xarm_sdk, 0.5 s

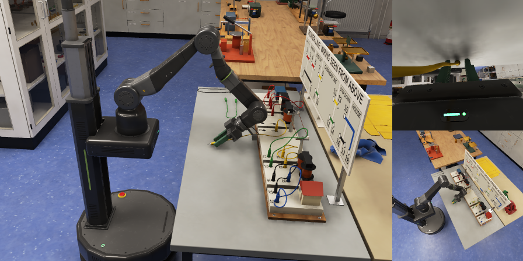R 464 -104 18, -74 -4 -67, 5 -100 0, 30. Base. Camera 452 -1514 854, -5 87 -49, 100 7 2
arm.set_servo_cartesian([464.0, -103.8, 18.4, -180.0, 48.1, 2.8])
arm.set_gripper_position(235)
base.move(0.0, 0.0, 0.0)

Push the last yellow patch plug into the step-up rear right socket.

arm.set_servo_cartesian([464.6, -104.7, 14.9, -180.0, 48.0, 2.8])
arm.set_gripper_position(3)
base.move(0.0, -0.2, 0.0)
